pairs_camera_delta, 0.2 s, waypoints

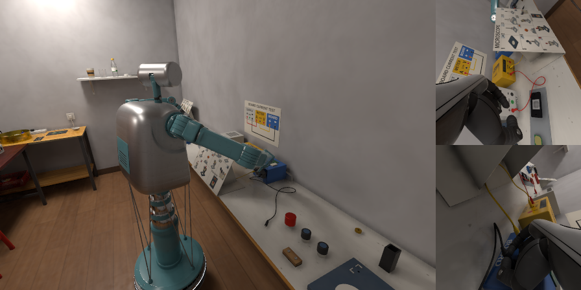R 271 199 1301, 35 80 48, -45 -30 84, 0, tips 18 36 106, 19 56 108, 7 45 63. L -242 -160 1678, 22 77 60, -83 -17 53, 9, tips 18 -30 106, 18 -64 108, 6 -44 74. Base. Camera 698, -4 -93 -36

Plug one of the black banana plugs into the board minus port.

R: position x=-4 y=-14 z=-5 rotation rx=-0.1 ry=-0.1 rz=+0.2 thumb thumb_x=+0 thumb_y=-1 thumb_z=+0 index index_x=+0 index_y=+0 index_z=+0 middle middle_x=+0 middle_y=+0 middle_z=+0 | L: position x=+0 y=+0 z=+0 grip=+1 thumb thumb_x=+0 thumb_y=+0 thumb_z=+0 index index_x=+0 index_y=+0 index_z=+0 middle middle_x=+0 middle_y=+0 middle_z=+0
